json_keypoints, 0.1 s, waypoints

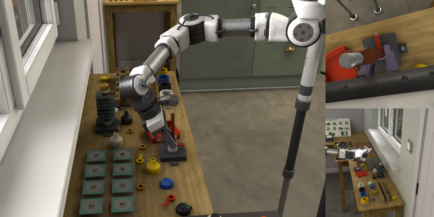R 680 177 47, -51 0 -86, 1 100 0, 20. Base. Camera 795 1219 737, -7 -87 -48, -100 8 0
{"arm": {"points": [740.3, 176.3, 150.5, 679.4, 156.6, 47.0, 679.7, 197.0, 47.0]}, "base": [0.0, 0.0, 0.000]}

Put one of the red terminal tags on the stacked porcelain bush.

{"arm": {"points": [740.3, 176.2, 150.2, 679.4, 161.5, 46.7, 679.7, 192.0, 46.7]}}
